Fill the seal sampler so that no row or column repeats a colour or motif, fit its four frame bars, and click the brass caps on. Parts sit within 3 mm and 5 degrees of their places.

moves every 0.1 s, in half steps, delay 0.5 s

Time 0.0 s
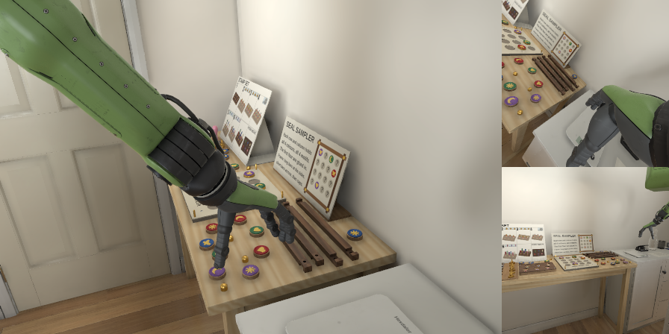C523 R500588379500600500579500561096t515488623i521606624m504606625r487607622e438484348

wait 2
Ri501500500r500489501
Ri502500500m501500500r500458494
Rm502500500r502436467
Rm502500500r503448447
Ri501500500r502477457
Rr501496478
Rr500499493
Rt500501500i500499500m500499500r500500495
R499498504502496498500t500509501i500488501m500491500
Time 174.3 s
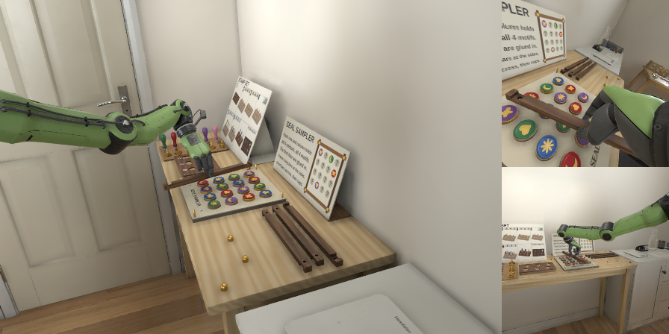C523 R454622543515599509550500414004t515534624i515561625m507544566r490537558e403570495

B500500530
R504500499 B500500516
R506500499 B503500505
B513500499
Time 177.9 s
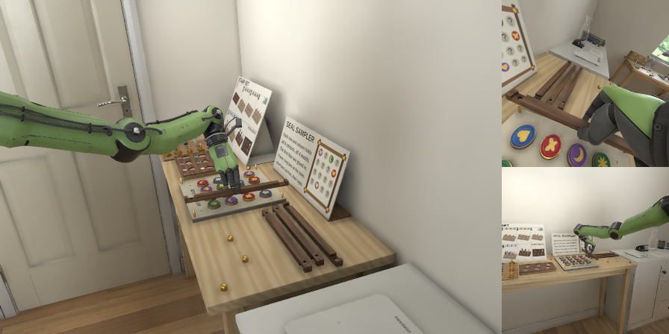C523 R487623502517599503520500402004t515534624i515561625m507544566r490537558e425569471

hold
R500500500
hold
hold
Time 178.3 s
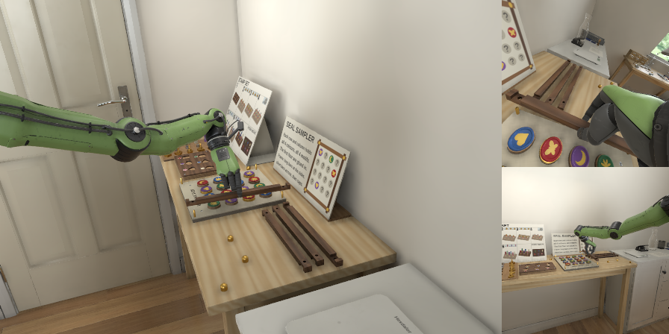C523 R487625502517599503520500402004t515534624i515561625m507544566r490537558e424570471

R498498500498496498500
R498500500498492498500
R498500500498492498500
R498500500498492498500
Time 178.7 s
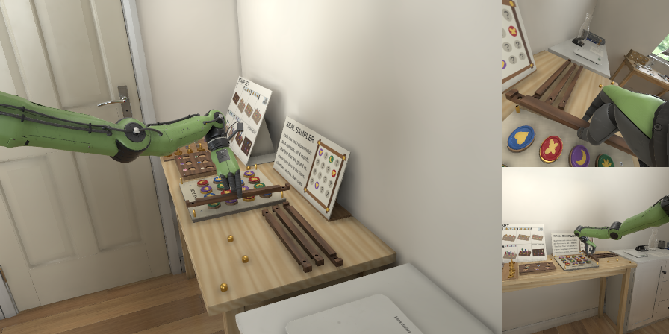C523 R487625502517599504521500402004t515534624i515561625m507544566r490537558e424570471

R498504500
R498506500
R498508500
R500510500
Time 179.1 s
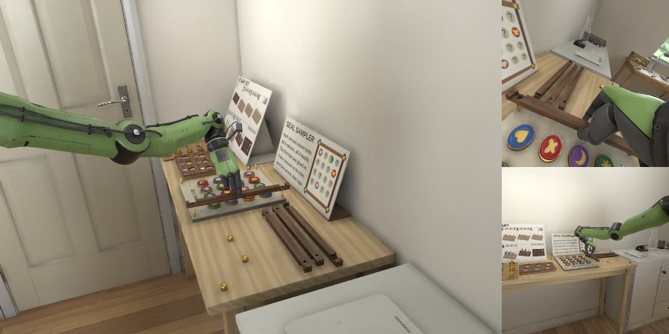C523 R487625502517598503524499403004t515534624i515561625m507544566r490537558e424572469

R500512500502500500500
R500510500
R498506500
hold
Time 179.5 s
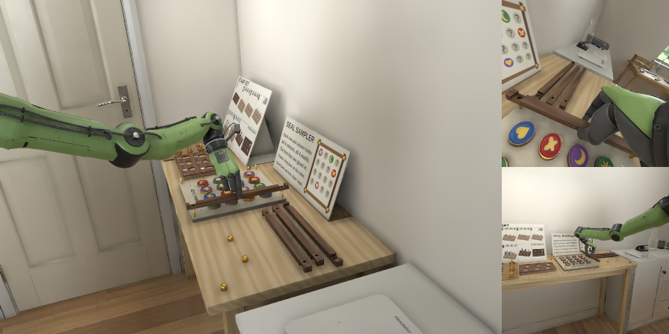C523 R487626502518598503527498404004t515534624i515561625m507544566r490537558e424573469

hold
hold
R500502500
R500506500500500502500
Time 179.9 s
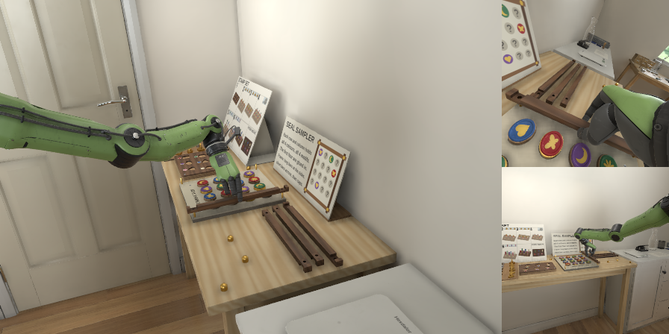C523 R487629502518598503527498404004t515534624i515561625m507544566r490537558e423573469

R498512500
R496514503
R495512503
R496508503500500500500
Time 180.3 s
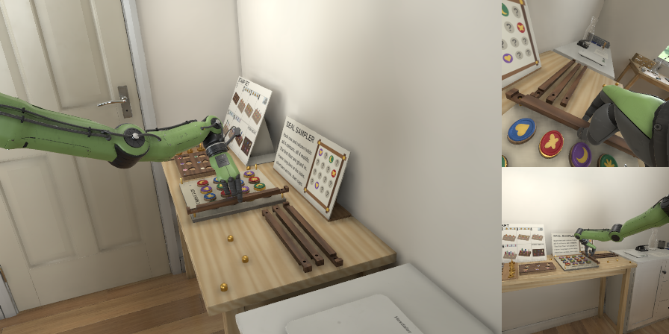C523 R487629502518598503527498404004t515534624i515561625m507544566r490537558e423573469

R496508501
R496506501500500500500
hold
hold
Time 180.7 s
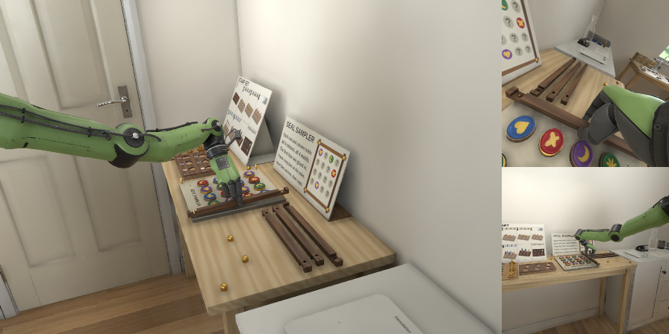C523 R487632502517598504527499404004t515534624i515562625m507544566r490537558e423573470

hold
R496502503t500508498i501492498
Rt500499500i500499500
Rt500498500i500501500
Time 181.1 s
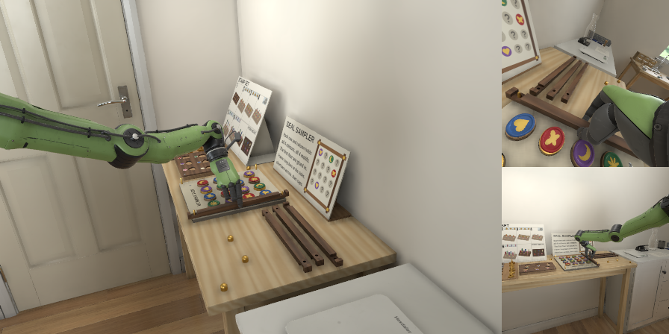C523 R487633502517598504527499404004t516534624i515562625m506544566r490537558e423574470

Rt500497500i500502500
Rt500497500i500502500
hold
Ri500501499
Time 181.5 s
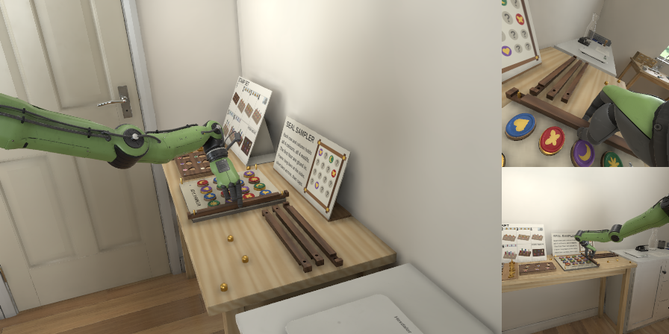C523 R487633502517598504527499404004t516534624i515562625m507544566r490537558e423574470

Rt499497500
R500488502t499496501
R502468502499500504500i500499500
R507460503498494509500t499496501
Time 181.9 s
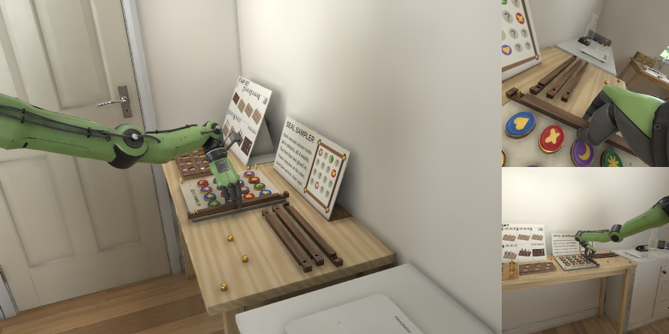C523 R486633502517598504527499404007t516532624i515566626m506544566r490537558e422574470

R511466504496482511500m500500502r500500502
R513476503495472513500i500500501m500500505r500501504
R515486505495468513500r500501504
R515492505496468511500t500499500i500501500m500500505r500502504
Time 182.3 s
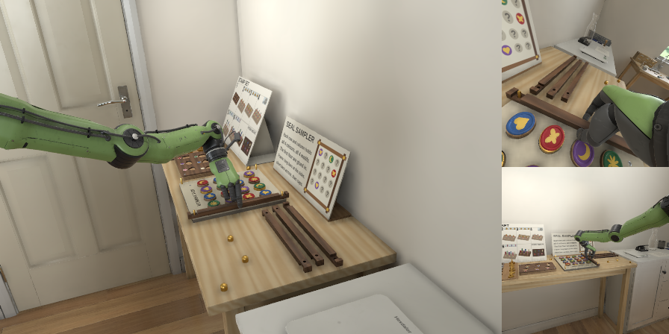C523 R486631502517599504527499404009t516531624i515566625m506544566r490537558e423572470

R513496505494468509500m500499503r500502504
R511498506494466509500m500500502
R512498508493466507500m500500502
R512498508493468507500
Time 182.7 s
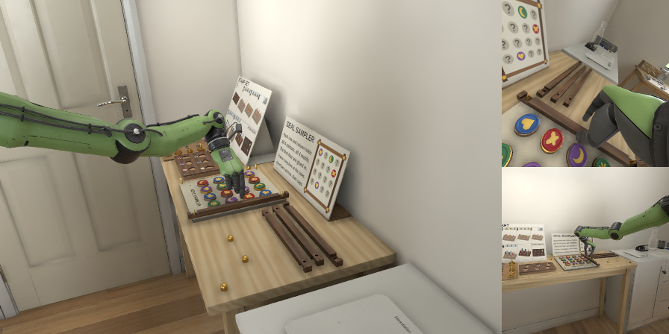C523 R488625503507600503541499409012t515528624i515566625m507544569r490538561e425570470

R511500506493468507500
R513502505493466507500
R511502506491466506500
R509500506491468506500
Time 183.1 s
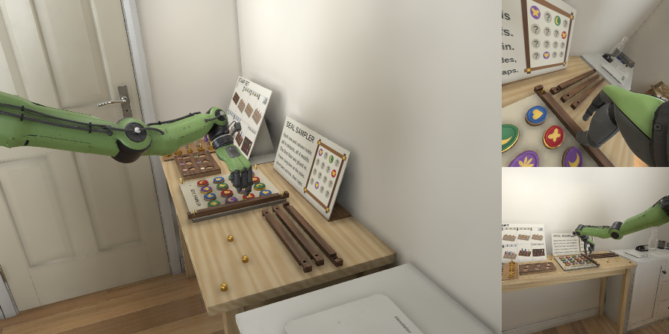C523 R491624504499600499563500422013t515527624i515567625m507543573r490540566e426570468

R512500508491468506500
R512500508491466504500
R510500508491466504500
R510502508491468504500
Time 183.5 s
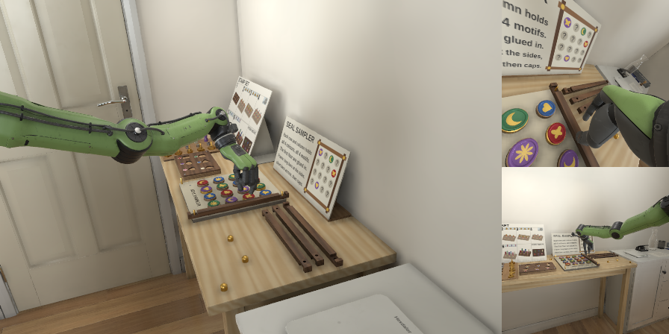C523 R494624505495600492581500441013t515527624i515567625m507543574r490540566e427570467

R510502508490468502500
R509502506490466502500
R512500508488466502500e499500496
R510502508488468500500
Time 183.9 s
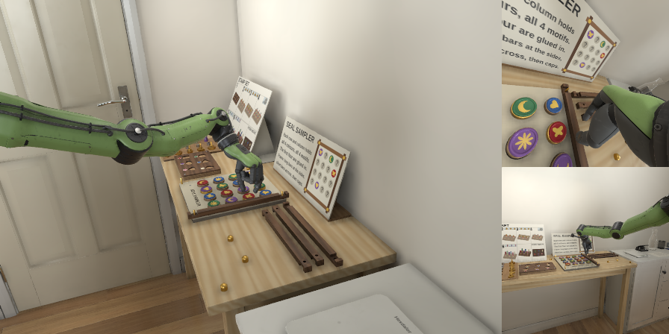C523 R496624506494598483593500463013t515527624i515567625m507543574r490540566e427570466

R510504508488468500500
R512500508487468498500
R509502506487468498500
R510502508487468498500
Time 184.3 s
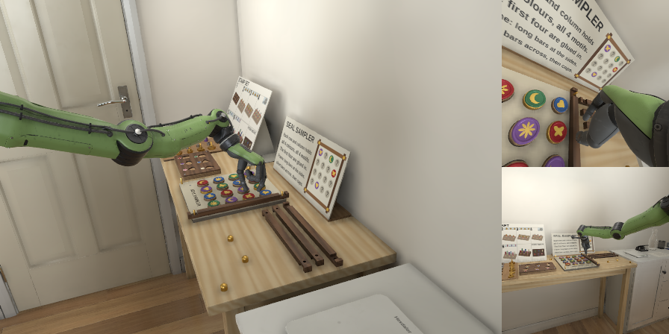C523 R498624507497597475599500488013t515527624i515567625m507543574r490540566e427569466

R512502510487468497500
R512504508487468497500
R512504508487470497500
R509504506489474496500
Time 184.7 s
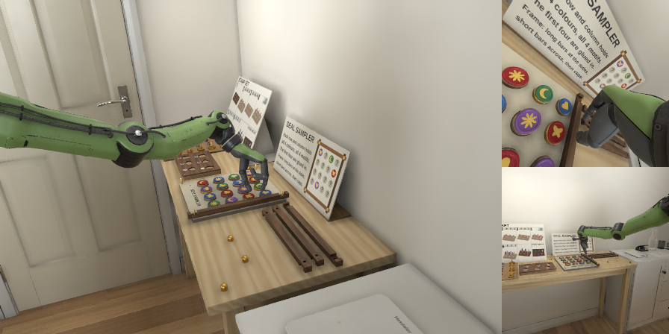C523 R501625509505594465599500513013t515527624i515567625m507543574r490540566e427571464

R507502507491478496500
R505500505495486495500
R502500502498494498500
hold
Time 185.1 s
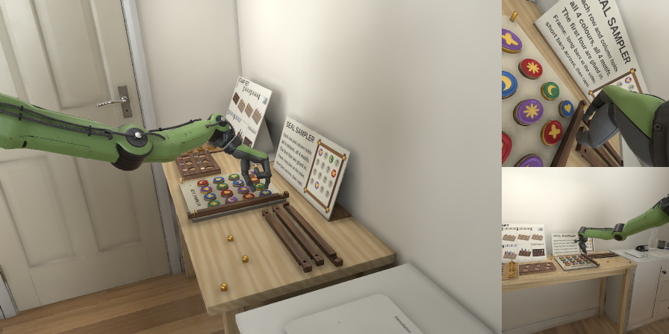C523 R504626510516590459593500537013t515527624i515567625m507543574r490540566e428572463

hold
hold
B502500496
B509500484
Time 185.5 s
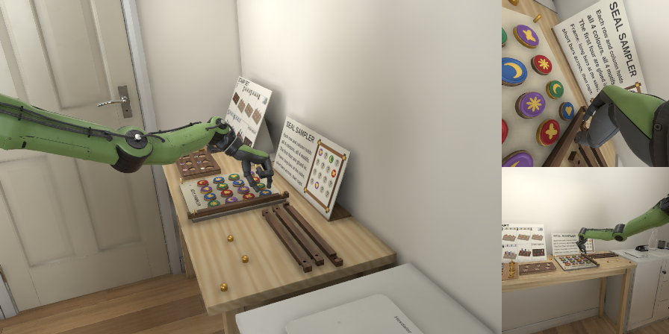C523 R506626511525587456587500549013t515527624i515567625m507543574r490540566e428573462

B519499467
R502502500 B528499451
R504504499 B534498441
B538498435
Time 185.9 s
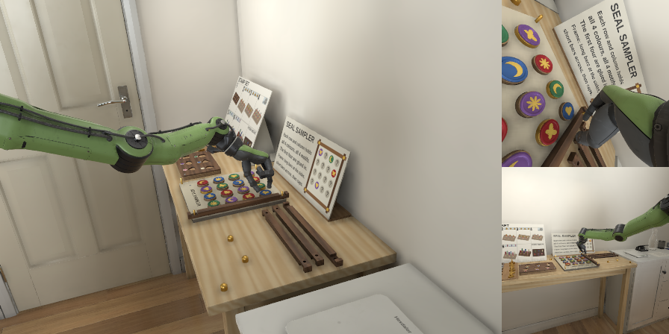C523 R506626511524587456587500549013t515527624i515567625m507543574r490540566e428573462

B538498434
B536498438
B530498447
B523499461
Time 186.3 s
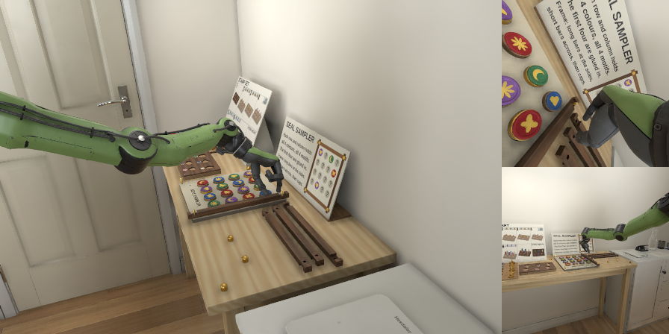C523 R516626498519586454592500539013t515527624i515567625m507543574r490540566e435573458

R498498498 B514499477
R496496501
R496496503
hold
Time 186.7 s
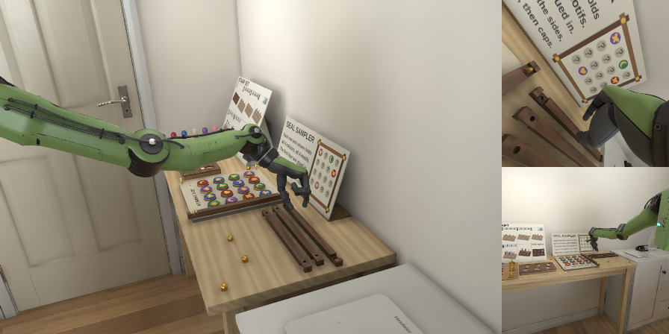C523 R532626475510586451598501520013t515527624i515567625m507543574r490540566e443573451

hold
hold
R497524505500494500500t500502500
R493544507500488500500t500507499i500495499m500500499r500500499
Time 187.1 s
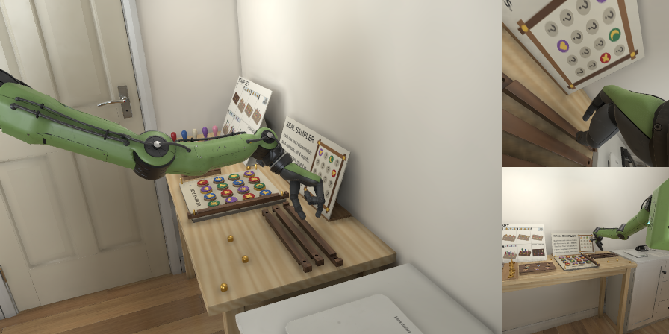C523 R535626467507587450599501515013t515527624i515567625m507543574r490540566e445573450

R493552506500486500500t500503500i500499500m499500500r500500501
R496546503500488500500t501507498i501493499m500500499r500500499
R498528500t500496501i500502501m500500501r500500501
hold
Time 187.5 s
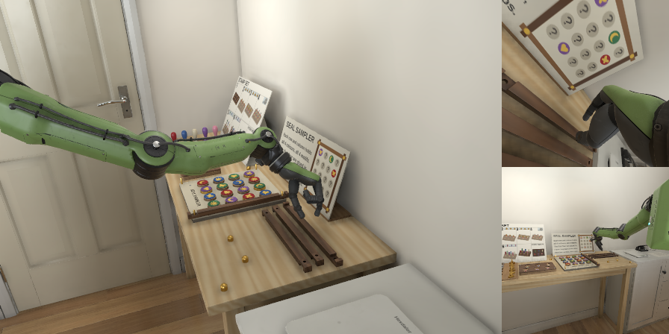C523 R535626468507587451599500516013t515527624i515567625m507543574r490540566e444574450

Rt499494501i499503501
Rt499498500i499501500
Rt500499500
hold
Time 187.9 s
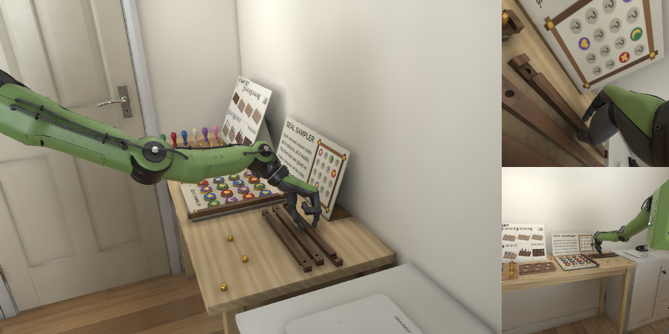C523 R534637468511586451597501524006t516533624i516563625m506543573r490540566e442577450

Rt500506500i500494500
Ri500495500
Rt500506500i501494500
Rt500501500i500497500
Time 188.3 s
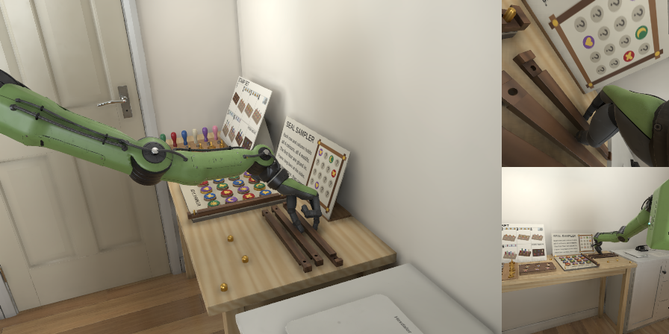C523 R534637468512587451597501524012t515527625i515566625m506543574r490540566e442577450

Rt501507498i501492498m500500499r500500499
Rt501514495i502486495m500500497r500500497
Rt502518493i503482493
Rm500500497r500500497
Rt502518494m500500497r500500497
Rm500500497r500500497
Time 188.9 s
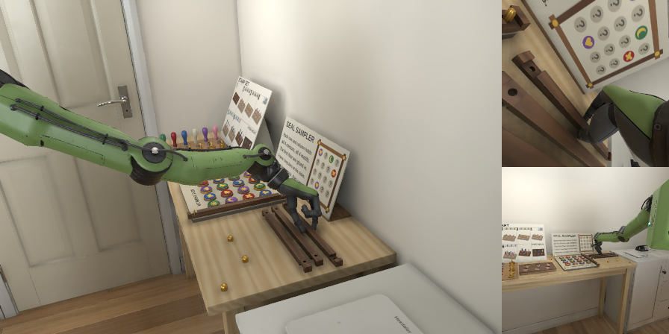C523 R534637468512587451597501524006t515532625i515562626m506543574r490540566e442577450

Ri503483494m500500497r500500497
Rr500498498
Rm500500498
Rr500498499
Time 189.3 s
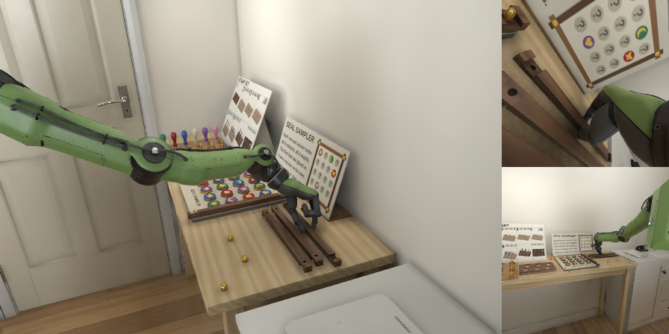C523 R534637468512587451597501524004t515533624i515560625m507543571r490540563e442577450

hold
hold
hold
hold
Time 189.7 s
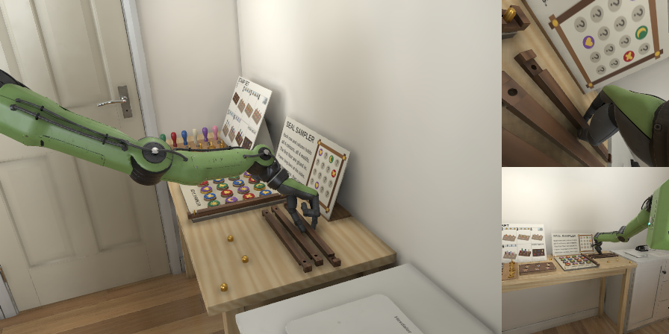C523 R534637468512587451597501524004t515533624i516560625m507544568r490539560e442577450

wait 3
R500476502500504498500
R499452504500510498500
R488436519500512500500
R472434541500508500500
R454452565500496500500
R442478577500484502500
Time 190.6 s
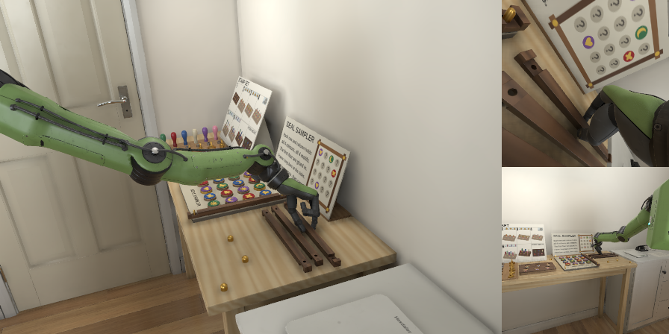C523 R534635469511587451597500523004t515533624i516561626m507544567r490538559e442577450

R437494582498476502500
R436500587500468500500
R438502584500466500500
R439502580500464502500
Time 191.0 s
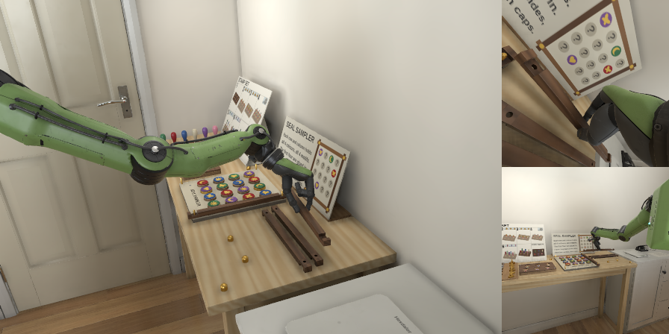C523 R528623477510587451598499520004t515533624i516561626m507544567r490538559e443577448

R441500579500464500500
R438500578500464500500
R427498570500466500500
R412498561500468502500
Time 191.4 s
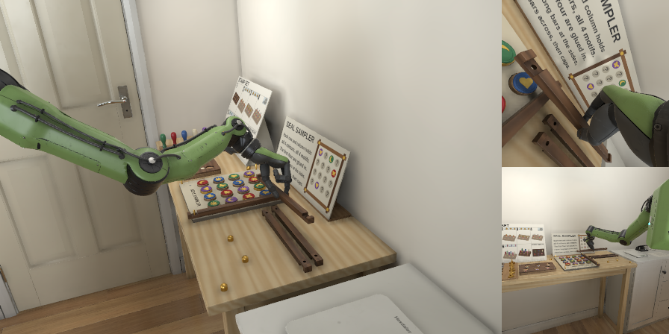C523 R515622495521586454591500541004t515533624i516561626m507544567r490538559e438584448

R403498546500470502500
R399496535500472500500
R395496528500472502500
R395498526500470502500
